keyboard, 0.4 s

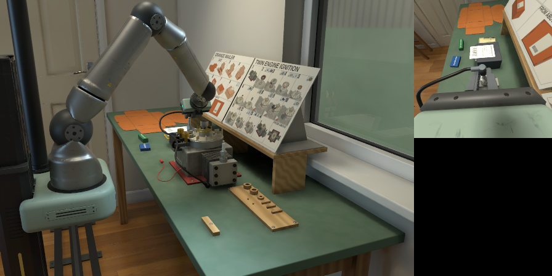R -74 359 1521, -30 58 76, 93 0 37, 15. Base. Camera 539, 0 29 96, 100 0 0

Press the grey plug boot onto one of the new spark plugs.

> f2 w1 e1 x9
